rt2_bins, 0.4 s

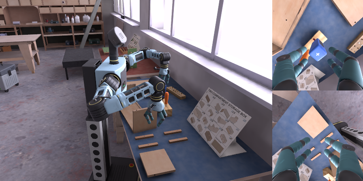R 362 -382 1121, 0 0 -100, -94 34 0, 36, tips 19 -26 130, 19 26 131, -19 25 131, -19 -26 131. L 398 221 1089, 0 0 -100, 42 91 0, 55, tips 18 36 131, 19 -36 131, -19 -36 131, -19 36 131. Base. Camera 386 -1287 1735, -13 89 -43, 99 14 -1

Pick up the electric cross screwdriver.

0 128 128 128 128 128 128 173 128 128 128 128 128 128 128 128 128 128 128 128 128 128 91 127 127 127 127 128 128 128 128 128 128 128 128 128 128 128 128 128 128 128
